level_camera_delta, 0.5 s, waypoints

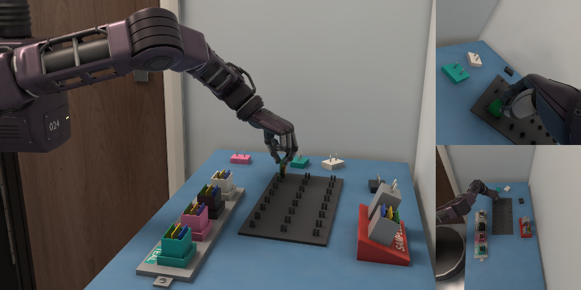R 134 345 1015, 13 99 -5, 94 -14 -32, 4, tips 13 30 105, 20 46 106, 6 47 106, -9 34 56, -18 33 50. Base. Camera 400, 0 29 96, 100 2 0

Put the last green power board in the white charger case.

R484455490500500499496t504534481i495480492m498481490r500500498l500500498 B500500500
